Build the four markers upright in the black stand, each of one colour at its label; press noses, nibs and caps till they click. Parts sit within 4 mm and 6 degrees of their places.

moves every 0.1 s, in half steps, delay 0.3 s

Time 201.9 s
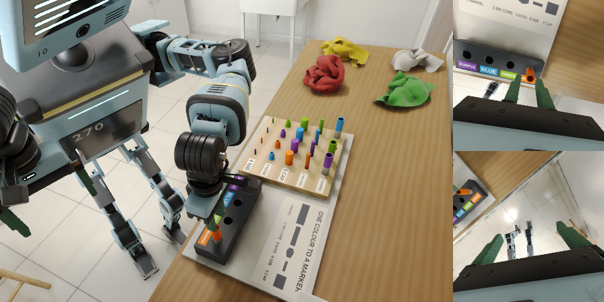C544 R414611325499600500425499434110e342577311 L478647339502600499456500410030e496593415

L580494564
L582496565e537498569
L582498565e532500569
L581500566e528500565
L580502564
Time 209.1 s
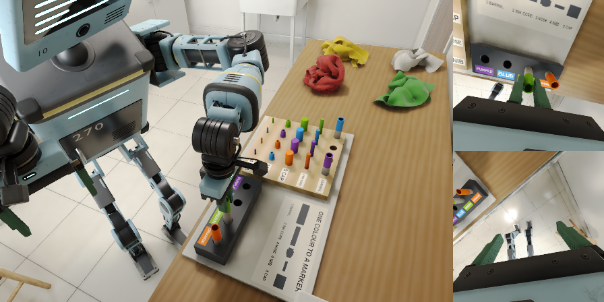C544 R415611325500600500425499434110e342576311 L483651351501600499456500410020e505593427

L500524500e500502500
L501516502e500498500
L500506500e500500500
L500504500e500502500
Le500502500
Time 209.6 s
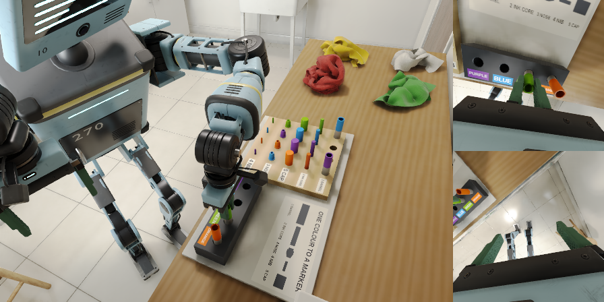C544 R415611325500600500425499434110e342576311 L483658351500600499456500410020e505597426

hold
hold
L500502500500500500510
hold
hold
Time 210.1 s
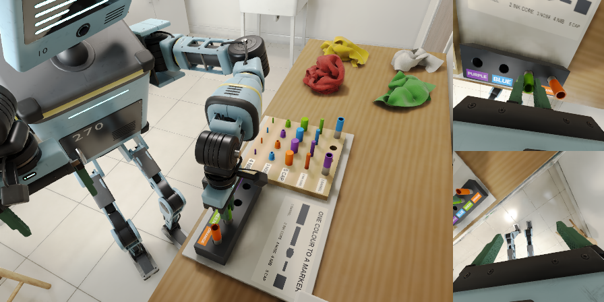C544 R415611325499600500425499434110e342577311 L483659351500600499456500410020e505597426

hold
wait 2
L500496500
L500486500
L500472500
L500454500
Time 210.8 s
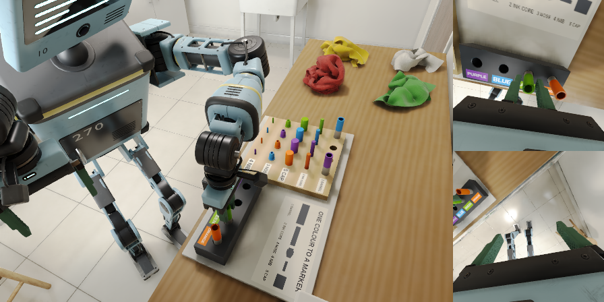C544 R415611325499600500425499434110e342576311 L483659351500600499456500410030e505597426

L503444501
L513454511
L528470526
L549482544
L566486560500500500504e531492565
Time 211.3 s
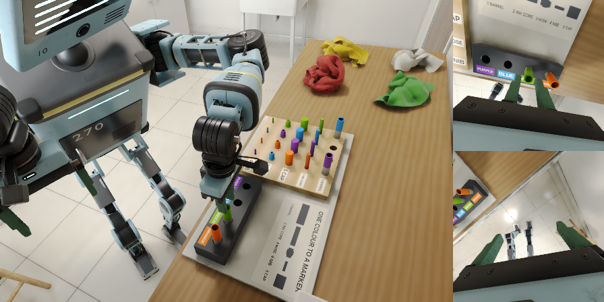C544 R415611325500600500425500434110e342576311 L483649352501600499456500410030e505593427

L575492569e530490573
L578494569
L578496569
L578498569
L577500568
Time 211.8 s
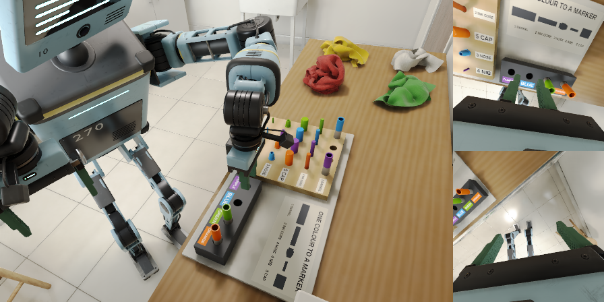C544 R415611325500600500425500434110e342577311 L500644365501600499456500410034e512590441

L577500568e511504567
L578502569
L578502569
L577504568
L577504568
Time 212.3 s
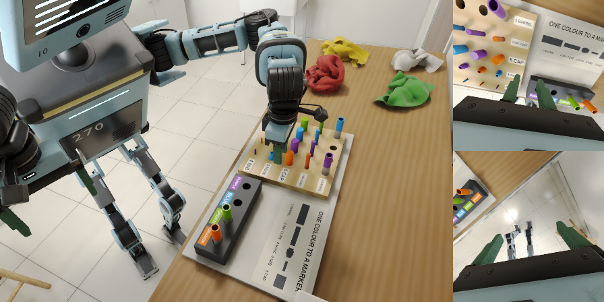C544 R415611325500600500425500434110e342577311 L522644383501600499456499410034e517593460

L577504568e498502547
L577504568
L575504569
L576508570
L578510569
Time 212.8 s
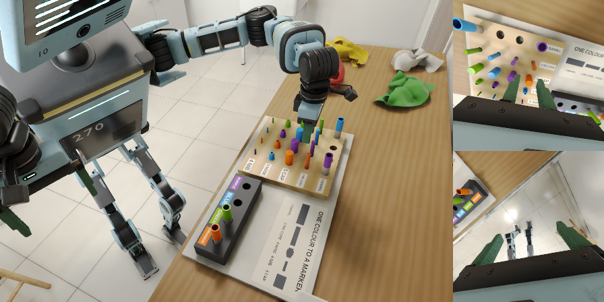C544 R415611325499600500425500434110e342577311 L544645401501600499456500410034e518595475

L576510566
L570512562e498504510
L562514556e499500503
L544514540
L526514523
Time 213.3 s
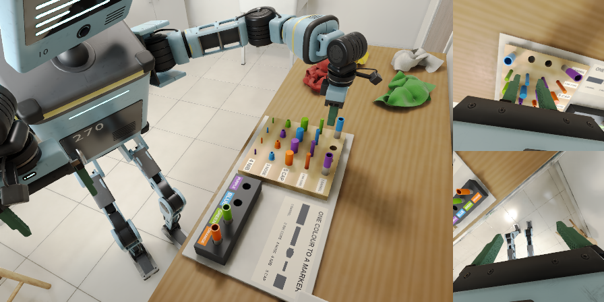C544 R415611325500600500425500434110e342577311 L565647419501600499456500410034e518598482

L512508510
hold
hold
hold
L500510500
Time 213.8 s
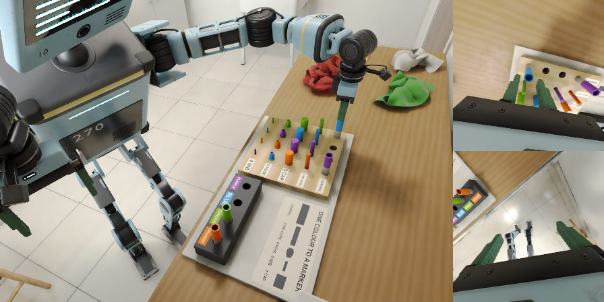C544 R415611325500600500425499434110e342577311 L574650427501600500456500410034e518599482

L500522500
L500536500
L500544500
L500538500
L500522500
L500508500
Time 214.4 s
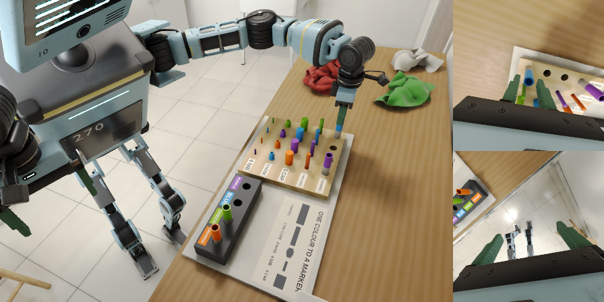C544 R415611325500600500425499434110e342577311 L574656426501600500456500410034e518601482

L500502500
hold
L500500500500500500466
hold
L500500500
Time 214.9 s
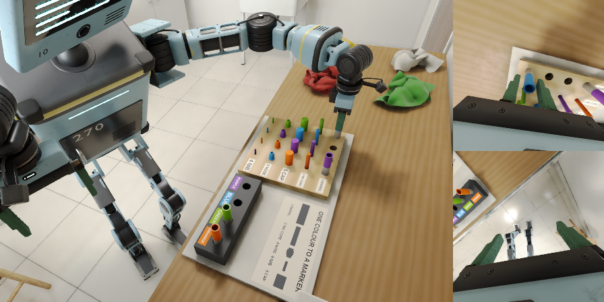C544 R415611325500600500425499434110e342577311 L574660426501600499456500410034e518603482

hold
L500498500
L500486500
L499468498
L498440496
L491418491e495466498
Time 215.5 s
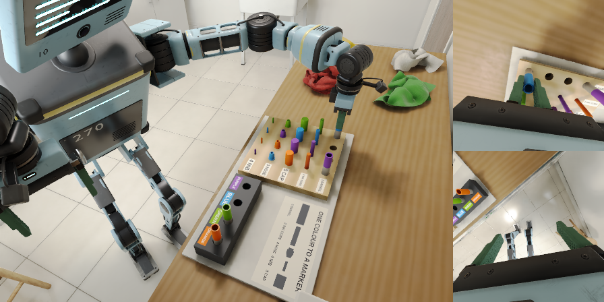C544 R415611325499600500425499434110e342577311 L574660426501600499456500410020e518603482

L472416477e495462498
L450422458
L432444446
L423460437
L418476435
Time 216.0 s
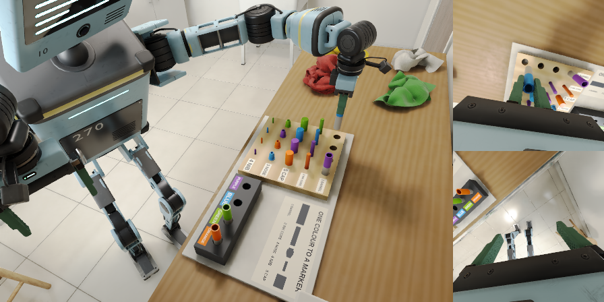C544 R415611325499600500425499434110e342577311 L570641423502600499456500410020e518597482

L415486434e499484482
L415496434499500503500
L413498431
L413502431
L416506432e500490457
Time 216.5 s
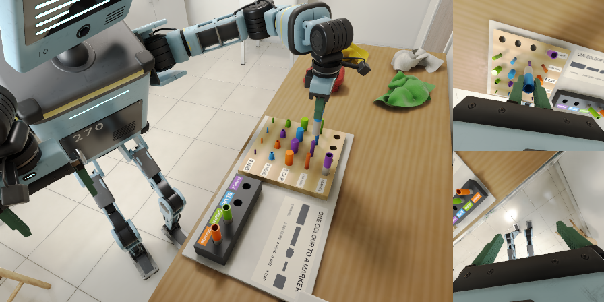C544 R415611325499600500425499434110e342577311 L547633407502600500456501410020e517592479

L417510433e498488454
L414512433e497490447
L414516433500500500500
L414518433
L417520433
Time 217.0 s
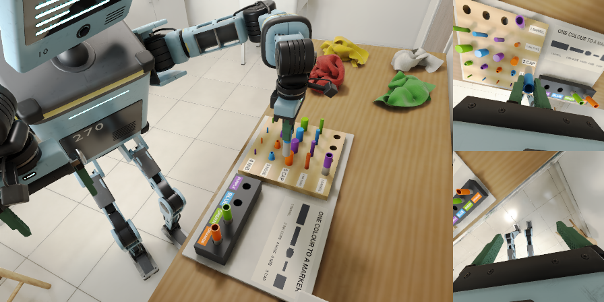C544 R415611325499600500425499434110e342577311 L523635389501600500456500410020e517590468

L417522433e485498431
L421528438e483498434
L432528446e482502437
L451524460
L472520477
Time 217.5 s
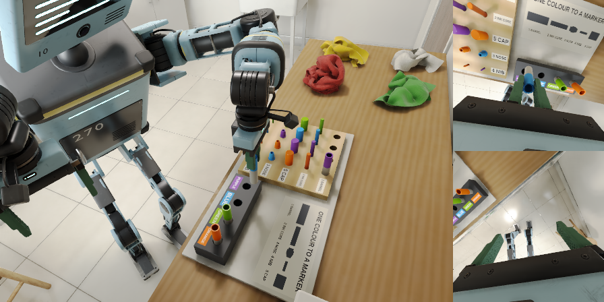C544 R415611325499600500425499434110e342577311 L499641372501600500456500410020e514589451

L489512492500500500500
L497504499
L500500500
hold
hold
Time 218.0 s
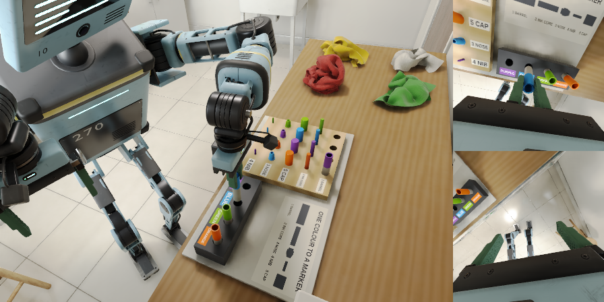C544 R415611325499600500425499434110e342576311 L489646365501600500456500410020e511590440

L500508500
L500516500
L502518499
L502518499
L501520502
L499524503
L500528500
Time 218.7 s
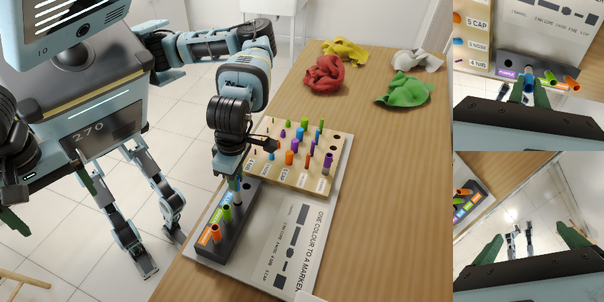C544 R415611325499600500425499434110e342576311 L490648365501600499456500410020e511592440

L500532500
L500530500
L500522500
L500514500
L500508500
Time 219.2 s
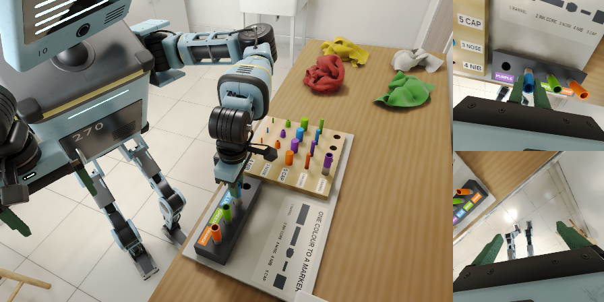C544 R415611325500600500425499434110e342576311 L489655365501600500456500410020e512595440

hold
hold
L500500500500500500510
hold
hold
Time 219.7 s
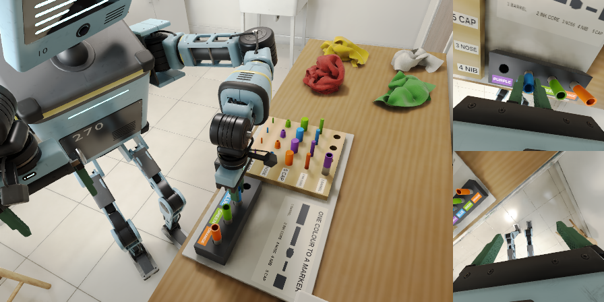C544 R415611325500600500425499434110e342576311 L489659365501600499456500410020e512597440

hold
L500498500
L500488500e500488500
L500474500e496478502
L500456500
L501446502
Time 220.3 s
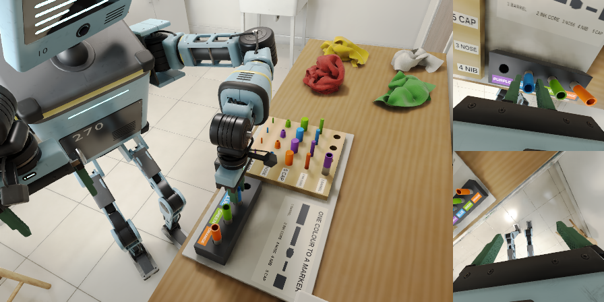C544 R415611325499600500425499434110e342576311 L489659365501600499456500410030e512597440

L514448506
L530466513
L558478523
L579486533500500500504
L590492540e515502549
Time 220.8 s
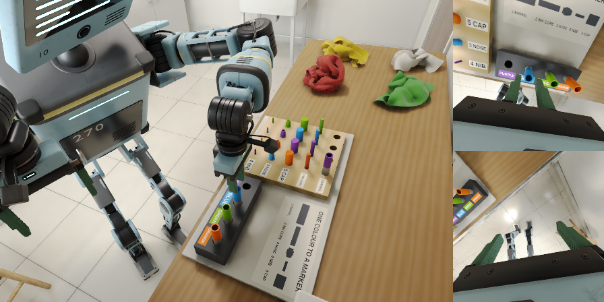C544 R415611325500600500425500434110e342577311 L491648365501600499456500410030e512591441

L592498541e512500544
L593500538
L593504538
L593504538
L593506538
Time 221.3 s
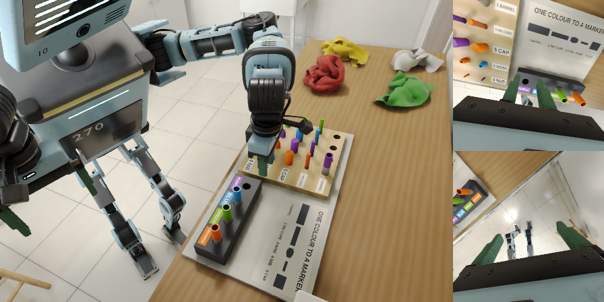C544 R415611325500600500425499434110e342576311 L511644373501600499456500410034e515591452

L593510538e503504514
L591512538
L585514536
L573518531
L550520521
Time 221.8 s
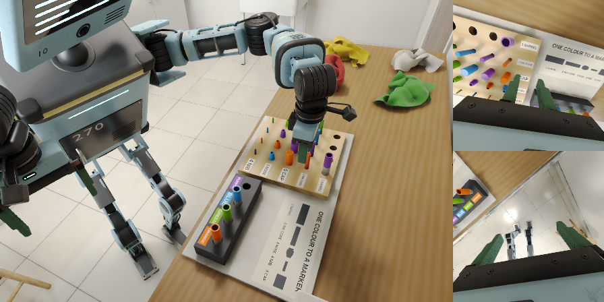C544 R415611325500600500425499434110e342577311 L537645383501600500456500410034e517594458

L526516511
L512510505
hold
hold
hold
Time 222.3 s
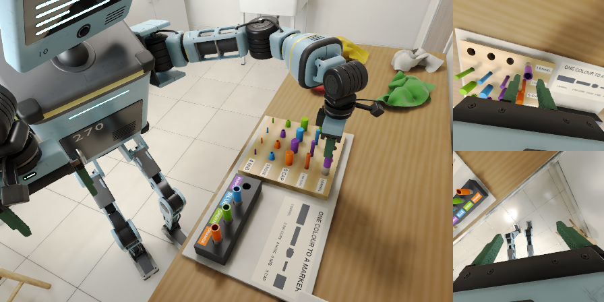C544 R415611325500600500425499434110e342577311 L554650389501600500456500410034e518598458

L499510498
L499522498
L499536498
L500544500
L500536500
L500522500
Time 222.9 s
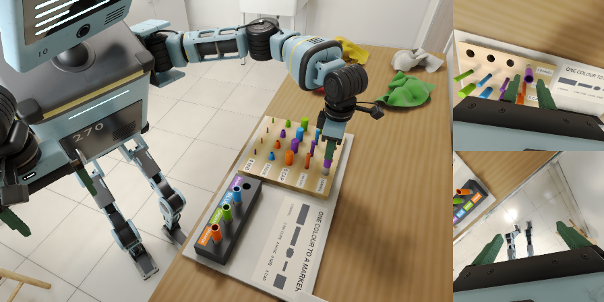C544 R415611325500600500425499434110e342577311 L555652389501600500456500410034e518599458

L500510500
hold
hold
L500500500500500500466
hold
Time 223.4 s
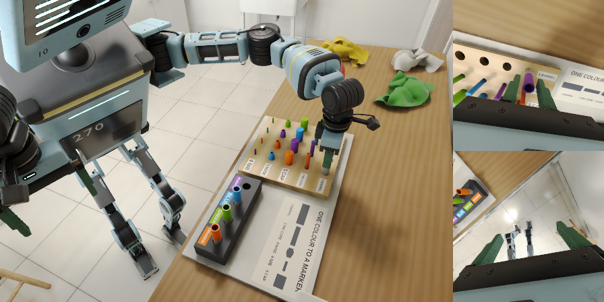C544 R415611325499600500425499434110e342577311 L555660389501600499456500410034e518603458

hold
hold
L500498500
L500488500e498486501
L500474500
L499456498
